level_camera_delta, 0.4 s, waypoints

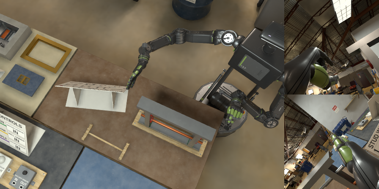R 15 1336 607, 47 0 -88, -88 0 -47, 30, tips 56 104 74, 27 144 97, 4 154 102, -17 145 97, -39 121 88. L 485 1434 402, -44 18 -88, 2 98 19, 17, tips 15 -24 124, 15 -70 125, 6 -44 74, -10 -40 66, -21 -39 59. Base. Camera 1710, 0 93 37, 100 0 0

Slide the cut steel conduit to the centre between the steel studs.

done
